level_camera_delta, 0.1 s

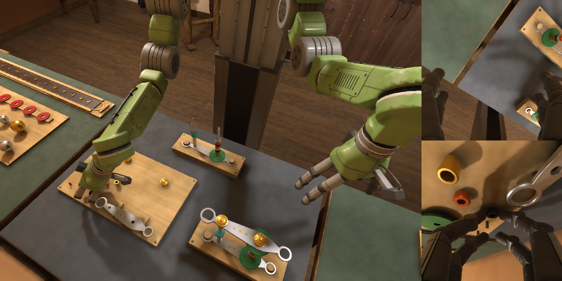R -367 644 335, -58 82 -1, 1 -1 -100, 16, tips 18 -15 147, 18 18 148, -18 13 147, -18 -12 147. L 279 459 247, 0 100 0, -99 0 -16, 126, tips 18 74 147, 18 -74 147, -18 -74 147, -18 74 147. Base. Camera 1540, 1 77 64, 100 -1 0

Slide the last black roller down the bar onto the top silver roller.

R500502501500500500499t501499500i500499499m500495500r500505500 L500500500 B500500500
